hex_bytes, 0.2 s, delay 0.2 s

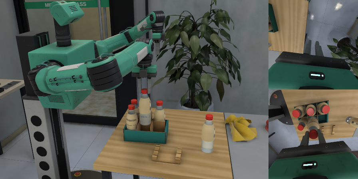R 32 454 1187, -1 100 -1, 99 0 -17, 30. L 128 373 1622, 0 100 0, 22 0 98, 15. Base. Camera 1493, -1 35 94, 100 4 0

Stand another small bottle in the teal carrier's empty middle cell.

802806931800800800C7F800800800800800800DD7800800800
